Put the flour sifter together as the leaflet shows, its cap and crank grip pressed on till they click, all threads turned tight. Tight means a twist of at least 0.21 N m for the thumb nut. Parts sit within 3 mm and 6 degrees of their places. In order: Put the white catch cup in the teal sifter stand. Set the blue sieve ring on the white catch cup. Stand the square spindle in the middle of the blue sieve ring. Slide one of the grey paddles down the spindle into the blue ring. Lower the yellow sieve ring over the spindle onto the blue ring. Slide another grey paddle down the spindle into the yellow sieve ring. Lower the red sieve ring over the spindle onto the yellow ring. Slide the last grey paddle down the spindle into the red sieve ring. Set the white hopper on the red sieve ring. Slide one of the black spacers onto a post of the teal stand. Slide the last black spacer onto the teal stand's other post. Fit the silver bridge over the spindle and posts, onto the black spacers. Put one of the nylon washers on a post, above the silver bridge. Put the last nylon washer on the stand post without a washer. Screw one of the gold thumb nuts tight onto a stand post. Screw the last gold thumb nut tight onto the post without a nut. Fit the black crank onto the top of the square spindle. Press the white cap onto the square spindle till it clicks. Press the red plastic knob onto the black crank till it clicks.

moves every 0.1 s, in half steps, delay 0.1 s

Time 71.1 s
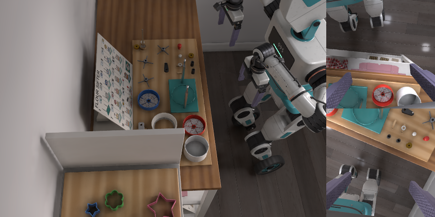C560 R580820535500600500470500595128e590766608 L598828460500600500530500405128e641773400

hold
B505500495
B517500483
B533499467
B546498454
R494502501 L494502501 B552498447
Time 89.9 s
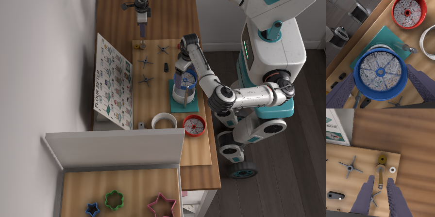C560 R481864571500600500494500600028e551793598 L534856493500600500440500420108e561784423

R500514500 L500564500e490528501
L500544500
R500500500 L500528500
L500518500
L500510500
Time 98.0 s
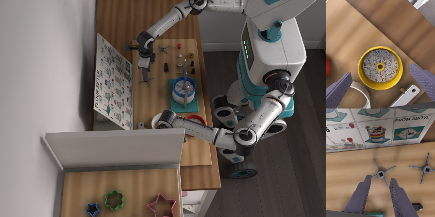C560 R486881517501600500519500598041e544802562 L512878415500600500440500420128e582802389

hold
hold
R500500500
hold
R500508500
R500522498
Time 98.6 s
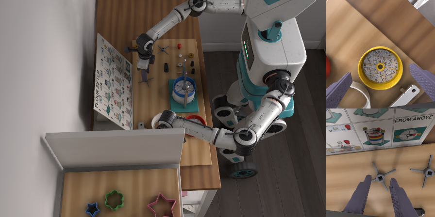C560 R486882517500600500520500598041e544803562 L512878415500600500440500420128e582802389

R500532498
R500532500
R500522500500500500460
R502512500
hold
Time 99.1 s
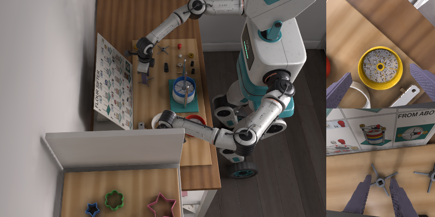C560 R486889517500600500520500598041e544807562 L512878415500600500440500420128e582802389

R500502500
hold
hold
hold
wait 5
R502484500
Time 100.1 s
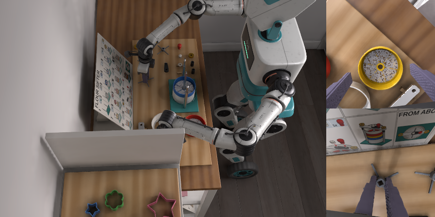C560 R486890516500600500520500598020e544807562 L512878415500600500440500420128e582802389

R502464500500502500500
R502438500500504500500
R504416498500508500500
R514402495500512500500e509440505
R525398490500512500500e513434507
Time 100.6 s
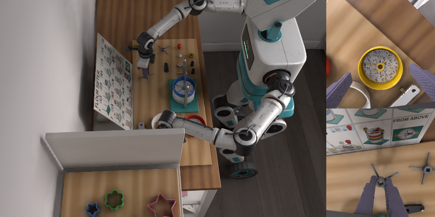C560 R487877516500600500523500597020e545800563 L512878415500600500440500420128e582802389

R538402482500512498500e515440509
R550408475500514498500e519440508
R561418470500514498500
R573428467500514498500
R579436462500512498500
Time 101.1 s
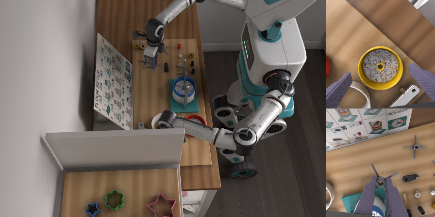C560 R498851511500600500535500594020e549782566 L512878415500600500440500420128e582802389

R583442460500512498500
R584444458500512498500
R585446460500512500500
R581448462500512500500e531454487
R573452465500510498500e531460485
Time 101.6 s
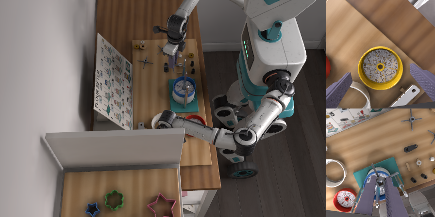C560 R523833499499600500547500588020e558766565 L512878415500600500440500420128e582802389

R556464473500508498500
R536476482500506498500
R517488492
hold
hold
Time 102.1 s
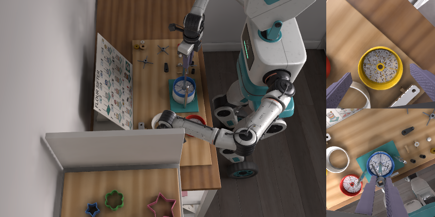C560 R534825493500600500552500585020e562762563 L512878415500600500440500420128e582802389

hold
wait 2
R500514500 L500510500
R500530498 L500522500
R498542500 L500534500
R498546500 L500540500
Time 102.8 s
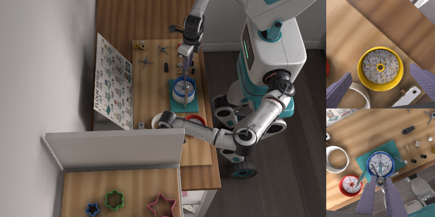C560 R534829493500600500552500585020e561763563 L512880415500600500440500420128e582803389

R500538500 L500534500
R500528500 L500522500500500500460
R500522500 L500512500500500500460
R500526500 L500506500500500500460
R500542500e496508500 L500502500500500500460
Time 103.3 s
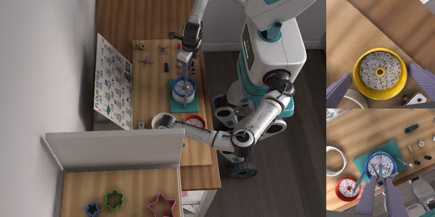C560 R534838493500600500552500585020e558766564 L512888415500600500440500420124e581806389

R500558500 L500500500500500500490
R502566500 L500500500500500500490
R500570500 L500500500500500502490
R500574500
R500570500 L500502500500500500500
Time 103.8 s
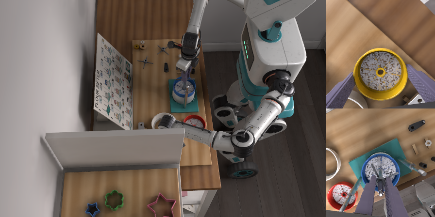C560 R534854493500600500552500585020e555771564 L512888415500600500440500420108e581806389

R500558500
R500542500e493512495
R500528500e497506494
R500518498
R500510500
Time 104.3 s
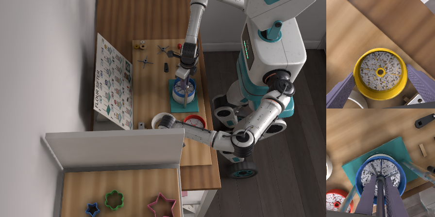C560 R534869493500600500552500585020e552777562 L512888415500600500440500420108e581806389

R500502500
hold
hold
R500500500500500500511
hold
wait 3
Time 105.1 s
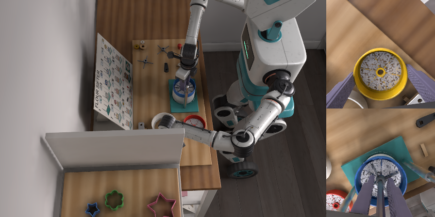C560 R534869493500600500552500585031e552777562 L512888415500600500440500420108e581806389

hold
R500492500 L500492500
R500480500 L500476500
R500456500 L498450500e504476500
R500432500 L500424500e502466502
R500414500 L500404502500504500500e506464501
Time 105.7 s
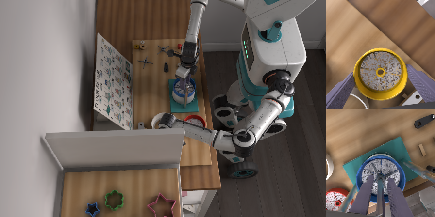C560 R534864493500600500552500585031e553775563 L512882415500600500440500420108e582804389

R500404500 L500394504500510500500e504464504
R500400500 L503392514500514498500e499460510
R500404500 L509396527500516498500
R498420502500500500510 L512406545500516500500
R495442507 L518418565500516500500
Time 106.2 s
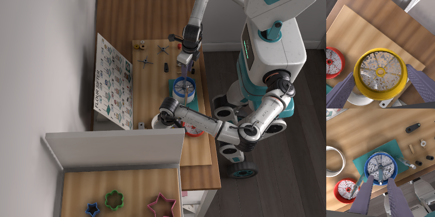C560 R534838493500600500552500585031e558766564 L513854418500600500433500426108e582794390

R484474518500502500500 L522434580500516498500
R471508531 L525450592500516498500e483464530
R460534544500502500500 L528464598500516500500
R451552553500502500500e483520534 L528470602500514500500
R445560558500504500500 L528474604502514498500
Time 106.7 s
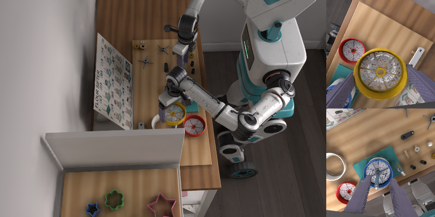C560 R528834500500600500553500585041e558766569 L519837441499600500422499437108e579784397

R443562560 L530474604502514498500
R444562562502502500500 L530474604502514500500
R443562560502504500500 L528474602502514500500e475470555
R443560560 L528476602502514500500e478468560
R443560560500502502500 L528476602500514500500
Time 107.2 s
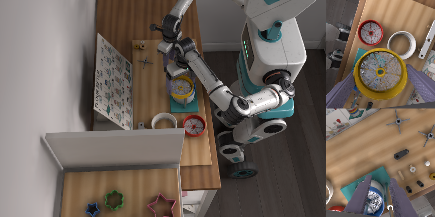C560 R511853518501600500556499583041e552777580 L528829472500600500414500450108e570776414

R445562560500504502500 L527480594500512500500
R443562560 L521492576502512500500
R443562560 L515508553502510500500
R443562560500502502500 L509524527502508500500
R445558558500504502500e491538509 L503526510
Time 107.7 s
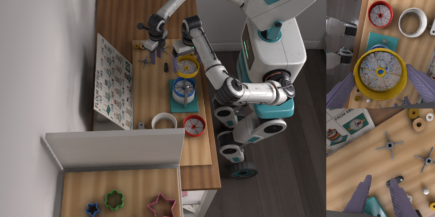C560 R497868533501600500558500582041e549787585 L534827492500600500409500459108e565773426

R449554553500504500500e492536501
R460542542 L500502500
R473530529 L500500500
R485516515
hold
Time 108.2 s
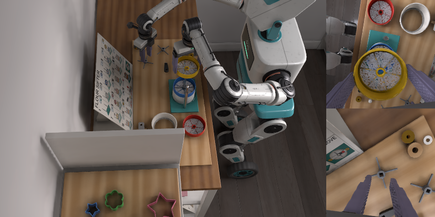C560 R485881546501600500560500580041e546797586 L534830493500600500408500460108e564775425

hold
R500500500
hold
R500508500 L500506500
R500522500 L500518500e500500498
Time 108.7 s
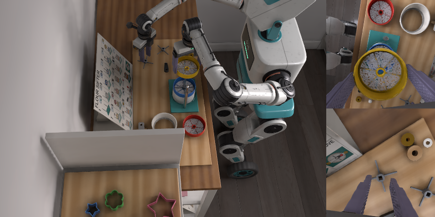C560 R484882546500600500560500580041e546797586 L534830493500600500408500460108e564775425

R500532500 L498526500
R500532498 L500524500
R500524498500500500460 L500526500
R500512500 L500530500
L500544500
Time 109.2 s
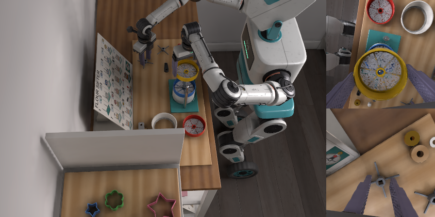C560 R484890546500600500560500580037e545801585 L534838493500600500408500460108e563777424

L500562500
L500572500e489526495
L500576500e489528495
R500500500 L500570500e490528497
L500558500
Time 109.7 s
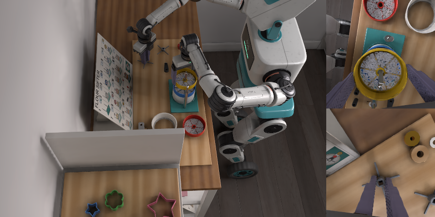C560 R485890546500600500560500580019e545801585 L534855493500600500408500460108e561783423

L502542500
L500526500
L500514500
hold
hold
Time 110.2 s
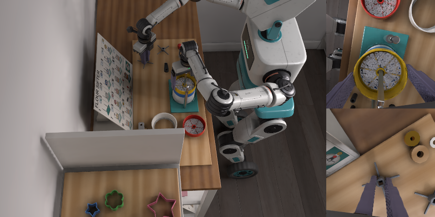C560 R485890546500600500560500580019e545801585 L534864493500600500408500460108e559788423

hold
hold
L500500500500502500512
hold
hold
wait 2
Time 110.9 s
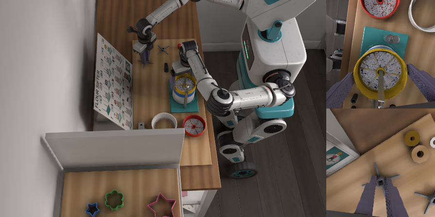C560 R485890546500600500560500580019e545801585 L534864493500600500408500461121e559788423

hold
R500498500 L500498500
R500486500 L500484500
R500470500 L500468498500500500508
R500446500 L500450498
R500424500 L501440494
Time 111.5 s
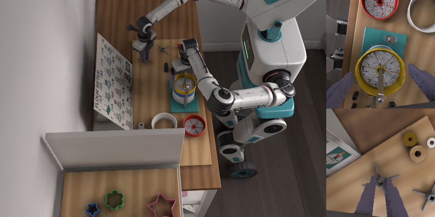C560 R484885546500600500559500580019e546799586 L534859493500600500408500461121e560787423

R500408500 L506460479e516478482
R502404498 L510488461
R511410487 L516518438
R524420474500498500500 L521538422
R542436456500494500500e516454494 L524548411
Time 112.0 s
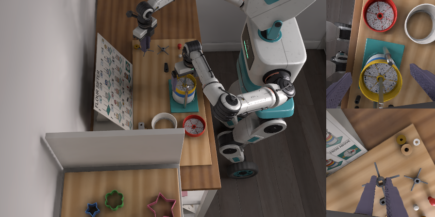C560 R486860545500600500559500580019e548788586 L537855483500600500408500461128e564784415

R557448442502492500500 L525550409
R562454436502490498500 L525550409e553530427
R562456434500490498500 L523550409e558524434
R562458434498490498500 L522548416e559530440
R562458434498492500500 L521544426
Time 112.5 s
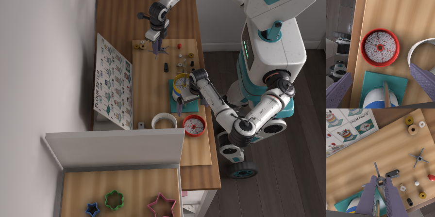C560 R502846528500600500552500585019e553777583 L544869458500600501408500461128e578793394

R564456434500492498500 L513540452
R564456434500490498500 L506534479
R562456434500490498500 L501520494
R562458434500490500500e518470460 L500506498
R562458434500490500500e520470458
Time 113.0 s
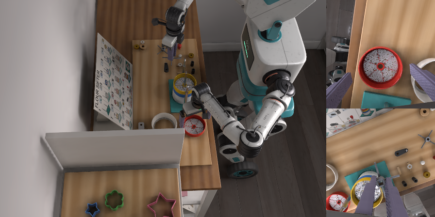C560 R519834510500600500545500590019e556769576 L546877449500600500408500461128e587799386

R560458436498492500500e518474458
R551462445498494498500
R542472456500494498500
R527488469
R514504483500498500500
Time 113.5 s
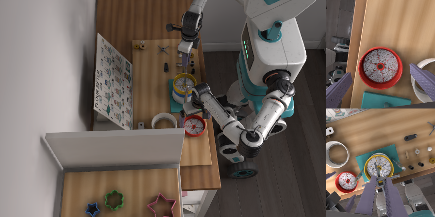C560 R533825495500600500538500592019e561762565 L546877449500600500408500461128e586799386

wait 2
R500500500
hold
R500502500 L500502500
R500516500 L500512500
R500532500 L500522500
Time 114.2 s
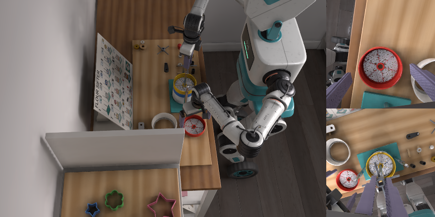C560 R534825493500600500538500593019e561762563 L546877449500600500408500461128e586799386

R500544500 L500534500
R500546500 L500540500
R500538502 L500536500
R500528500 L500524500500498500460
R500524500e498502500 L500512500500498500460
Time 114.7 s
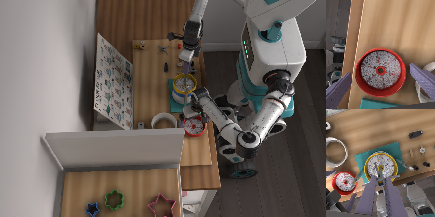C560 R535836493500600500538500593019e558766564 L546886449500600500408500461128e585803386

R500530500e498504500 L500506500500500500460
R500546500e492512501
R500562500 L500500500500500500460
R500570500 L498500500500500500490
R500572500 L500500500500500500490
